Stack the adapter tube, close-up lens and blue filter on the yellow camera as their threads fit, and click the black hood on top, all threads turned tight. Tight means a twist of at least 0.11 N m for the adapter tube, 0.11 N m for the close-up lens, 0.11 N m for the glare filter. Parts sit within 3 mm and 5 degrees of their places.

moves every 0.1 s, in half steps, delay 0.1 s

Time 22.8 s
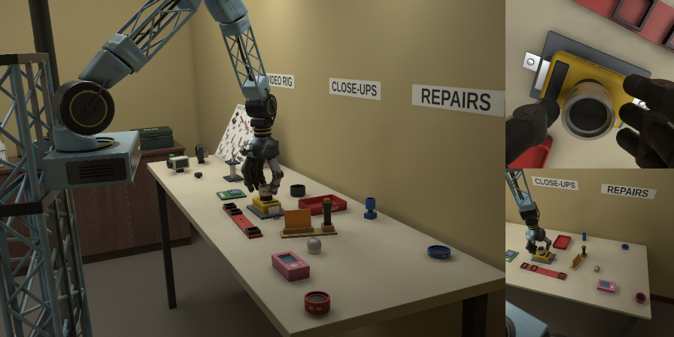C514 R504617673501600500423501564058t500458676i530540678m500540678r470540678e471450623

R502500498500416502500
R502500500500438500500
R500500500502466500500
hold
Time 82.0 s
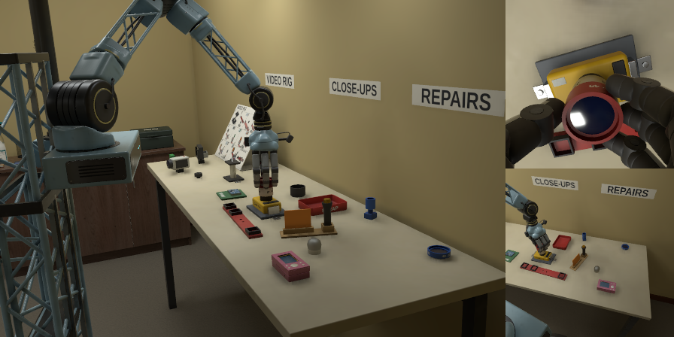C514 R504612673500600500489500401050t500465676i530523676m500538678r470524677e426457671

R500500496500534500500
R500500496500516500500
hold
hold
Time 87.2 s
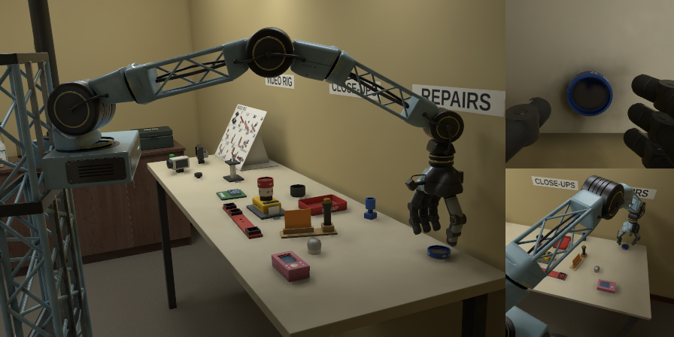C514 R614624561500600500470500595076t500450676i530548678m500549678r470548678e510504567

R504554500t500501500
R498530500t500501500i500499500m500499500r500499500
Rt500507499i500495500m500495500r500496500
Rt500501500i500499500m500499500r500499500
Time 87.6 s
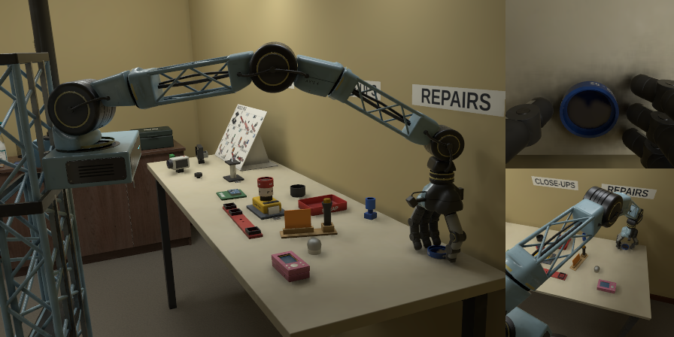C514 R614634561500600500470500595071t500452676i530546678m500547678r470546678e511513567

Rt500503500i500498500m500498500r500498500
Rt500499500
Rt500504500i500496500m500496500r500496500
Rt500505500i500495500m500495500r500495500
Ri500495500m500495500r500495500
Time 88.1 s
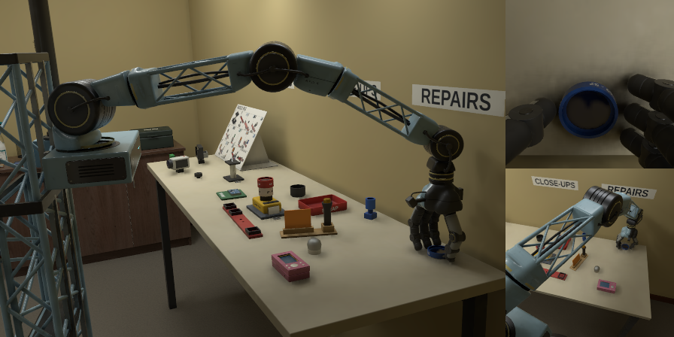C514 R614634561500600500470500595063t500456676i530542678m500542678r470542678e511513567

Rt500505500i500495500m500495500r500495500
Rt500505500i500495500m500495500r500495500
Rt500505500i500495500m500495500r500495500
Rt500499500i500494500m500499500r500495500
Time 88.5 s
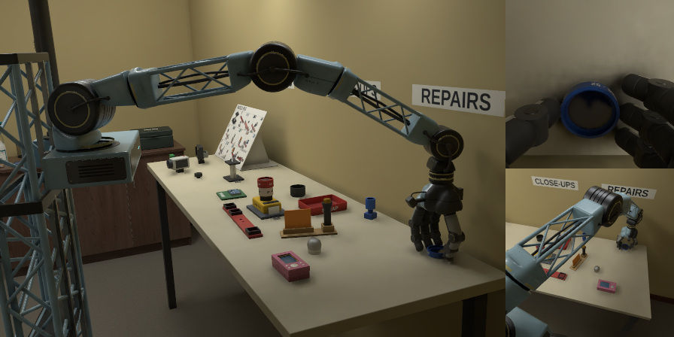C514 R614634561500600500470500595054t500461676i530537678m500538678r470537678e511513567

Rt500499500i500494500r500495500
Ri500494500r500495500
Ri500494500r500495500
Ri500494500r500495500
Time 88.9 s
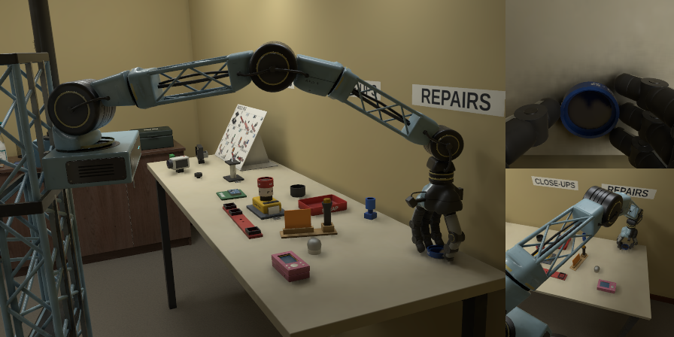C514 R614634561500600500470500595056t500460676i530531678m500539678r470532678e511512567

Ri500494500r500495500
Ri500494500r500495500
Ri500494500r500495500
Ri500494500r500495500
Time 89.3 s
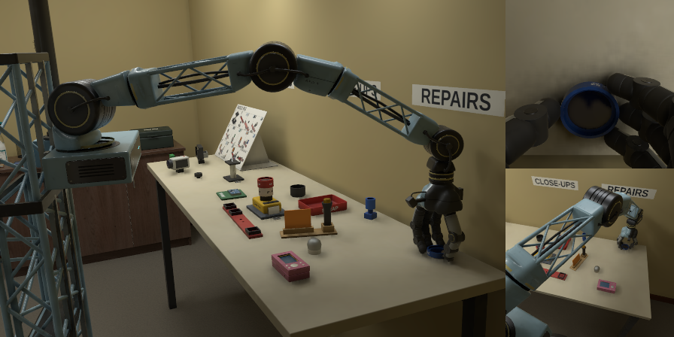C514 R614634561500600500470500595056t500459676i530524678m500539678r470526678e511512567

Ri500494500r500495500
Ri500494500r500495500
Ri500493500r500500499
Rt500504499i500497498m500498499r500498499
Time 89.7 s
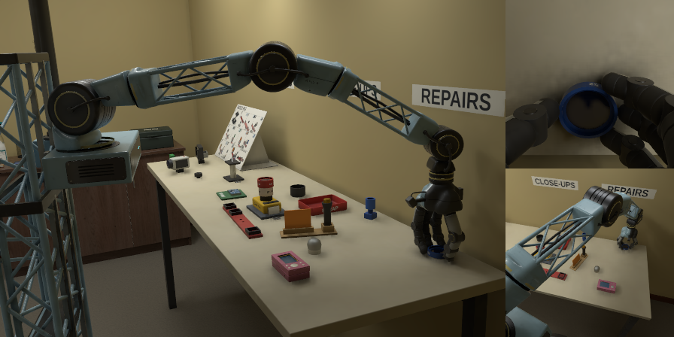C514 R614634562500600500470500595057t500458676i530519679m500538678r470522678e511512567

Rt500513497i500494497m500494499r500494498
Rt500521495i500491496m500490498r500490497
Rt500523494i500489496m500489498r500489497
R500500500i500489496r500488497
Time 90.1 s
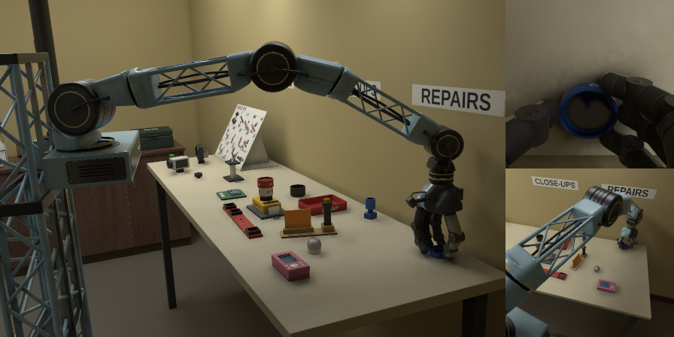C514 R614634561500600500470500595052t500461675i530518678m500536678r470522678e511513567

Ri500489496m500489498
R500494500r500488496
R500482500
R500456500
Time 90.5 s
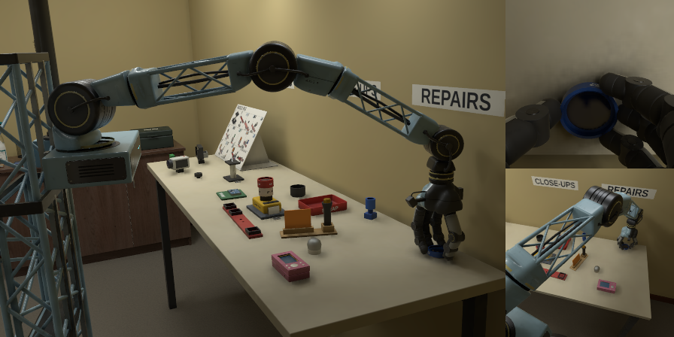C514 R614633561500600500470500595051t500461675i530517678m500536678r470522678e511512567

R500426500
R494398508
R480384520e476402516
R463386539e466384527
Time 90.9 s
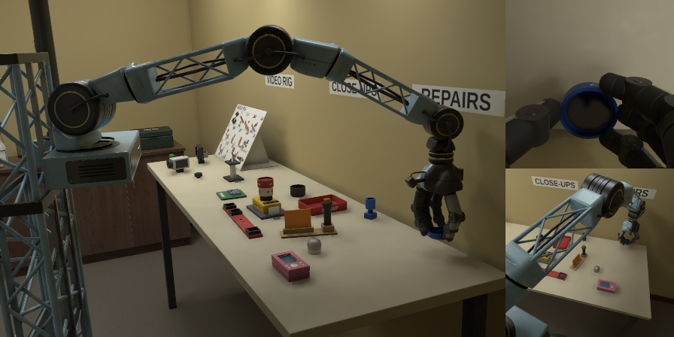C514 R613615563500600500470500595051t500461675i530517678m500536678r470522678e508497568

R445402559
R427428577
R418454590
R412474596
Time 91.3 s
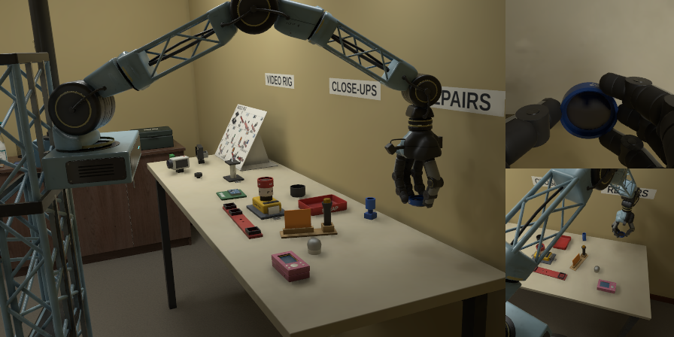C514 R600599577501600500470500595051t500461675i530517678m500536678r470521678e499473575

R410490596
R408498596
R408500596
R408500598
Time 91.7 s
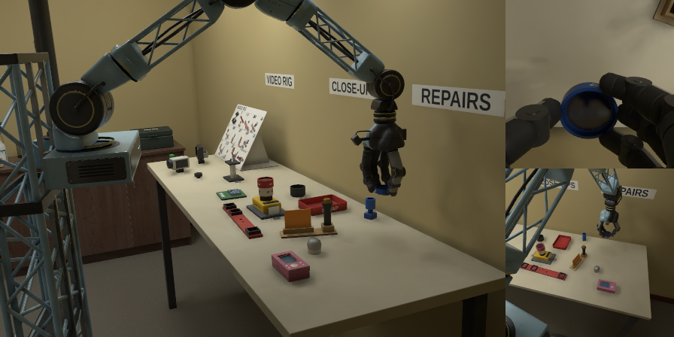C514 R582598596501600500470500595051t500461675i530517678m500536678r470522678e490459585

R410500598e459454557
R410502596
R410500596
R408500596
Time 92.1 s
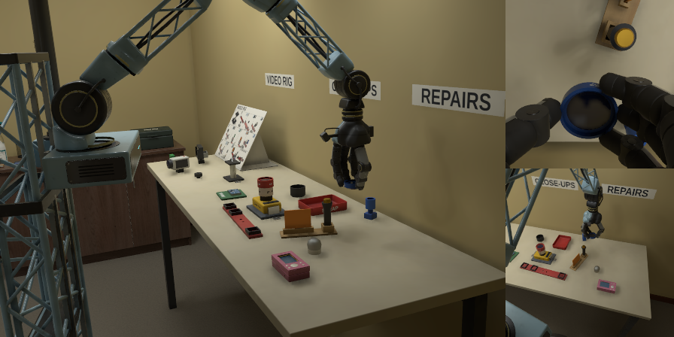C514 R564599616501600500470500595051t500461675i530517678m500536678r470521678e481450596

R408500598
R408502598
R410500598
R410500596500492502500
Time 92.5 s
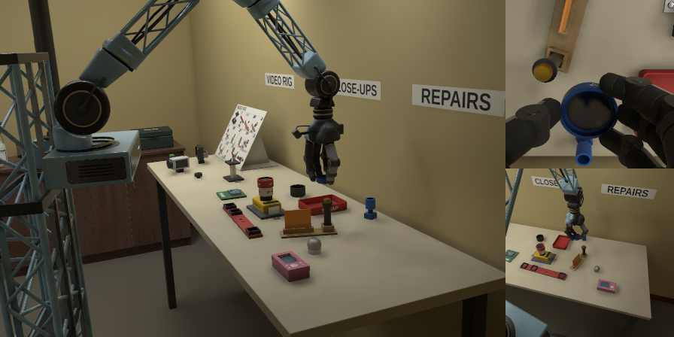C514 R545599636500600500470500595051t500461675i530517678m500536678r470521678e473444607

R410500596500476500500e459482551
R410502596500456502500
R408500596500436502500
R410500594500424502500
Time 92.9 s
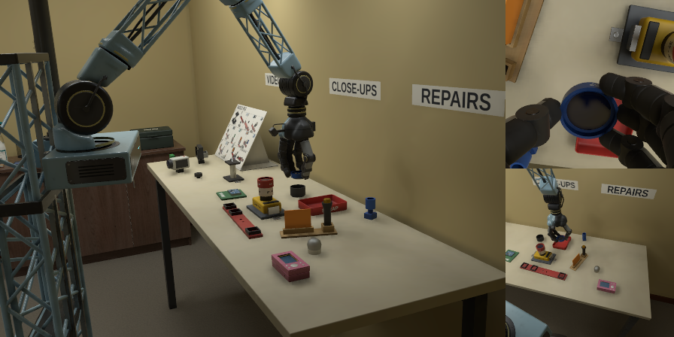C514 R527599655500600500445500584051t500461675i530517678m500536678r470521678e465441615

R410502594502420500500
R414502590502420500500
R422500584502420502500
R439500565500428502500
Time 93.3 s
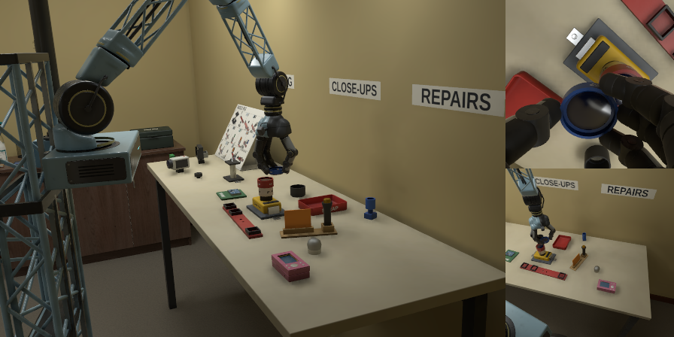C514 R510599673500600500409500542051t500461675i530517678m500536678r470522678e462440619

R461500543500442502500e498504512
R478500522500464500500e498502506
R490500508502484500500i500490497m500488497
hold
